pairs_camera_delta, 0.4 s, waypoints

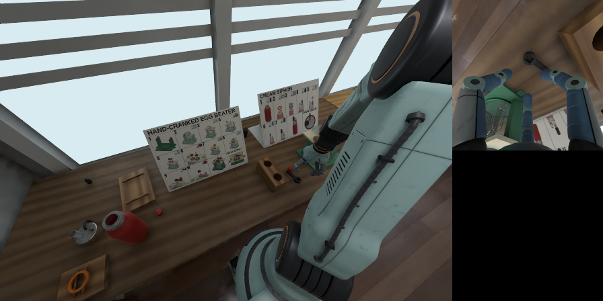R 360 79 684, 3 60 80, -67 -58 46, 53, tips 0 -38 147, 29 17 147, -29 17 147. Base. Head -25 50. Camera 666, 0 -64 -76

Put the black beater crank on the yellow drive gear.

position x=-9 y=+34 z=+23 rotation rx=-3.5 ry=+1.8 rz=+5.1 grip=-7 thumb thumb_x=+0 thumb_y=+6 thumb_z=+0 index index_x=-1 index_y=+0 index_z=+0 middle middle_x=+1 middle_y=+0 middle_z=+0 | base forward=+0 left=+0 turn_left=+0.0 | head pan=+0.9 tilt=+0.6
